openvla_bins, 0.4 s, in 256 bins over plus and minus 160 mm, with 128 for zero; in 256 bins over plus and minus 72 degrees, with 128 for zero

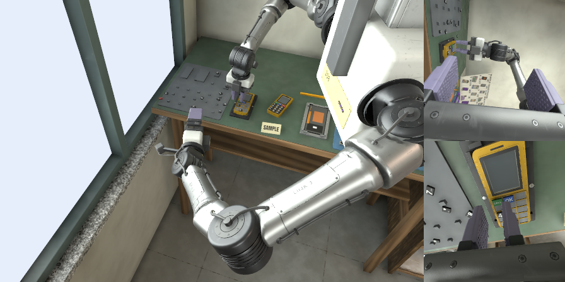R 107 -179 1341, -1 67 74, 91 32 -28, 23. L -48 -51 1047, 9 -74 67, 1 -67 -74, 94. Base. Camera 1787, 1 -67 -74

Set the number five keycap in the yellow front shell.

98 74 176 128 152 154 62 128 128 128 128 128 128 255 128 128 128
